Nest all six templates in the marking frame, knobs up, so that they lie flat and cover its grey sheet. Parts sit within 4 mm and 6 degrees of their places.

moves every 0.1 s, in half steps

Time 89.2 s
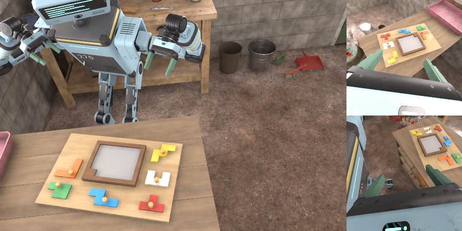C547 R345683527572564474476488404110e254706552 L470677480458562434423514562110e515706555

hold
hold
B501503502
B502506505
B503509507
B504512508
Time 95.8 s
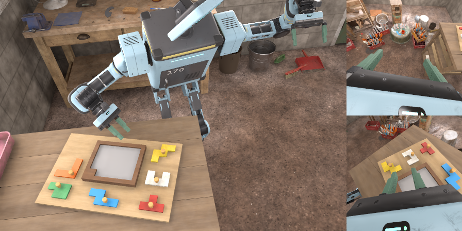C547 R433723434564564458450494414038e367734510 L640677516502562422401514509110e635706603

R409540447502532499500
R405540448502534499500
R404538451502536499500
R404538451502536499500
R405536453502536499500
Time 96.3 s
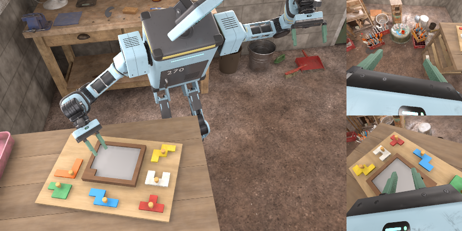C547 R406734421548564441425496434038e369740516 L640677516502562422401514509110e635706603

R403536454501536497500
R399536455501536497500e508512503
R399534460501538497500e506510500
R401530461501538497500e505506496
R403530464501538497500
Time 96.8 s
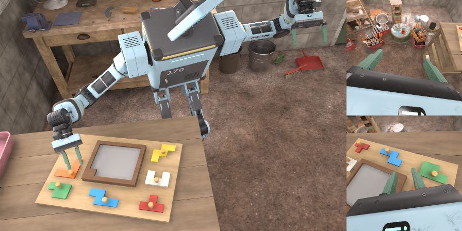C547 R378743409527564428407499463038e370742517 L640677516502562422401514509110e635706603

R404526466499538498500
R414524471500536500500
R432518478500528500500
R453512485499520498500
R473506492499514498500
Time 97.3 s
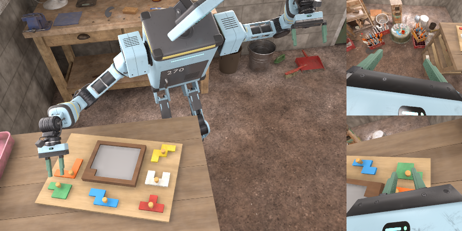C547 R359748404509564424401500489038e369741515 L640677516502562422401514509110e635706603

R485504495500508500500
R495502498
hold
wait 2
Re488484507
Re476470514
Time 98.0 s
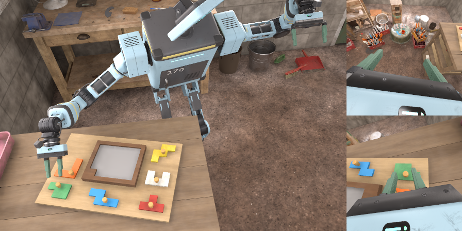C547 R358748403507564424400500491038e368739516 L640677516502562422401514509110e635706603

Re474464515
R502500499e481470512
Re490484506
hold
hold
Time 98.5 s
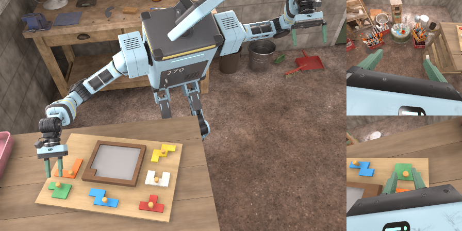C547 R358749403507564424400500491038e364733518 L640677516502562422401514509110e635706603

hold
hold
R501518497501500497500
R501534493
R501544487499500498500
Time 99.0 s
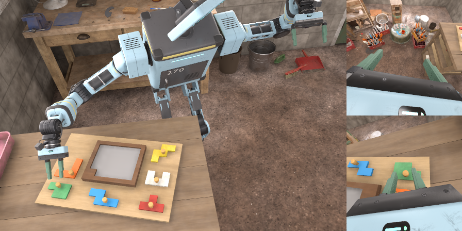C547 R358752402508565424400501491038e365734518 L640677516502562422401514509110e635706603

R501544482499500498500
R501538482
R502526484
hold
R499504498
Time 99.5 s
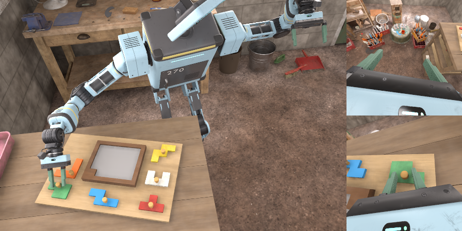C547 R359761398508564424400502491038e366736515 L640677516502562422401514509110e635706603

R500500500
R500500500500500500462
hold
hold
hold
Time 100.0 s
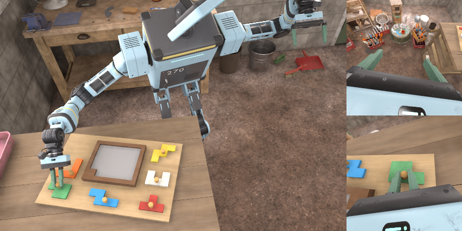C547 R359761398508564424400502491018e366736515 L640677516502562422401514509110e635706603

hold
hold
R503480501
R510460504
R535450516
R562454529
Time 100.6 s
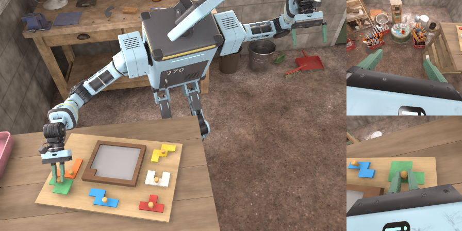C547 R364752401508564424400501491018e365734516 L640677516502562422401514509110e635706603

R581468540
R592484544499498498500e510528528
R595496545e513532525
R595502545e513528521
R595508545
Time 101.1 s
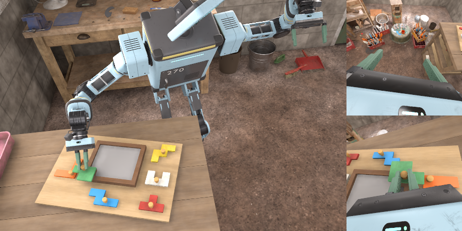C547 R386749412508564424400502491018e367740524 L640677516502562422401514509110e635706603

R587508542
R568512533
R543514521
R524514510
R510510504
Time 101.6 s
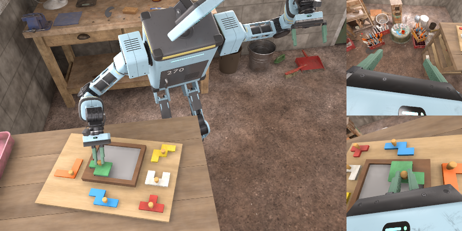C547 R402752419509564424400502491018e370745527 L640677516502562422401514509110e635706603

hold
hold
R500500500
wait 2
R501504502
R500508504503500501500
R501510502
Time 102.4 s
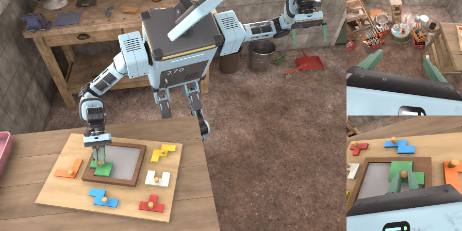C547 R403753420508564424400502490018e370746528 L640677516502562422401514509110e635706603

R500510500500502500500
R500510500
R500510500
R497508499
R497504497
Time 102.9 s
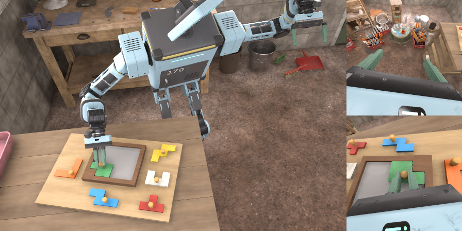C547 R402756420508564424400502491018e371747528 L640677516502562422401514509110e635706603

hold
hold
hold
R500502500500500500510
hold
hold
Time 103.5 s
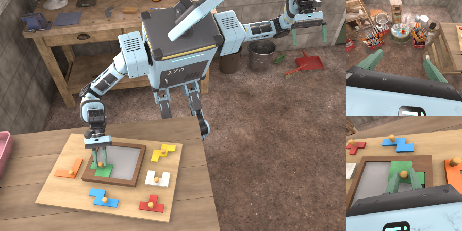C547 R402756420508564424400502491028e371747528 L640677516502562422401514509110e635706603

hold
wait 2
R500478500
R498456501
R488434503
R471424503502502499500
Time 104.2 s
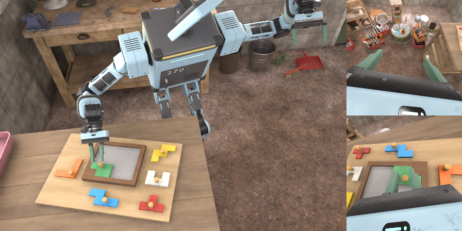C547 R400745420508564424400502492028e369744526 L640677516502562422401514509110e635706603

R443438509504506500500
R414464512504510500510
R400492514504512500500
R398514510504512500500
R412538497504510500500
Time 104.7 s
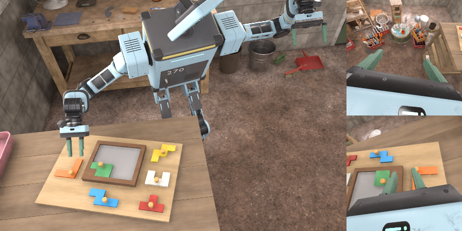C547 R376741423501568426400502501038e367741529 L640677516502562422401514509110e635706603

R434556486503508501500
R462556481
R486544482500502500500
R496528486
R501514491
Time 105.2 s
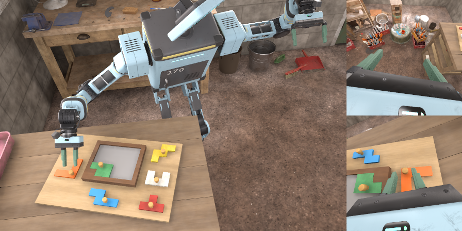C547 R369753418499568427400502504038e368744530 L640677516502562422401514509110e635706603

R501506497
hold
R500500500
hold
hold
Re486480508
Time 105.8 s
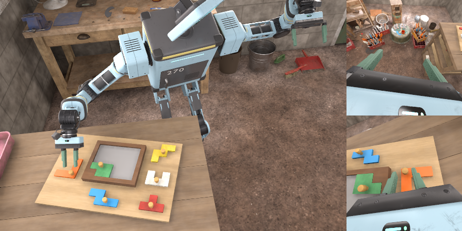C547 R369753418499568427400502504038e368744530 L640677516502562422401514509110e635706603

Re475462513
Re473456513
R502500499e474456511
Re475454508
Re479456507
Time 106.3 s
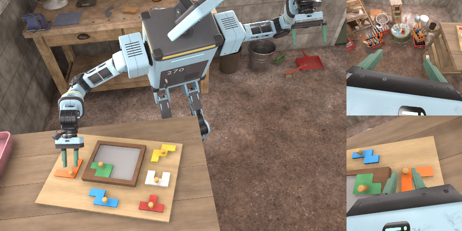C547 R369753418498568427400502504038e361732533 L640677516502562422401514509110e635706603

R502500499e486468504
Re494488502
R500500500
hold
hold
hold
